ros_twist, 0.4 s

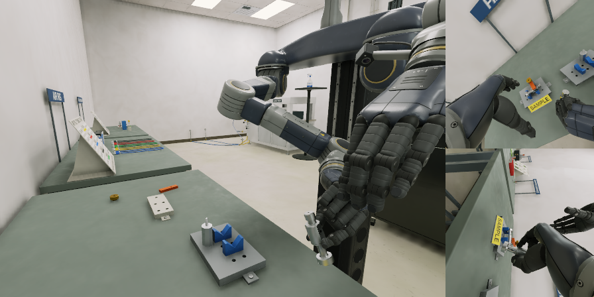R 359 272 947, 80 0 -59, 22 93 30, 11, tips 16 28 124, 15 65 125, 6 44 63, -10 41 57, -22 41 51. L 374 359 1078, 0 0 -100, -100 0 0, 96, tips 15 12 123, 21 -106 124, 4 -106 125, -13 -107 122, -28 -104 102. Base. Camera 660 497 1178, -44 -87 -21, -89 46 -2

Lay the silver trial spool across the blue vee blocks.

right_twist: {linear: {x: 0.043, y: -0.087, z: 0.020}, angular: {x: 0.55, y: 0.32, z: -0.32}}
right_gripper: {position: 0.000}
right_thumb: {thumb_x: 0.000, thumb_y: 0.000, thumb_z: 0.000}
right_index: {index_x: 0.000, index_y: 0.000, index_z: 0.000}
right_middle: {middle_x: 0.000, middle_y: 0.003, middle_z: -0.002}
right_ring: {ring_x: 0.001, ring_y: 0.004, ring_z: -0.003}
right_little: {little_x: -0.001, little_y: 0.002, little_z: -0.002}
left_twist: {linear: {x: 0.000, y: 0.000, z: 0.000}, angular: {x: 0.00, y: 0.00, z: 0.00}}
left_gripper: {position: 0.096}
left_thumb: {thumb_x: 0.000, thumb_y: 0.000, thumb_z: 0.000}
left_index: {index_x: 0.000, index_y: 0.000, index_z: 0.000}
left_middle: {middle_x: 0.000, middle_y: 0.000, middle_z: 0.000}
left_ring: {ring_x: 0.000, ring_y: 0.000, ring_z: 0.000}
left_little: {little_x: 0.000, little_y: 0.000, little_z: 0.000}
cmd_vel: {linear: {x: 0.000, y: 0.000}, angular: {z: 0.000}}
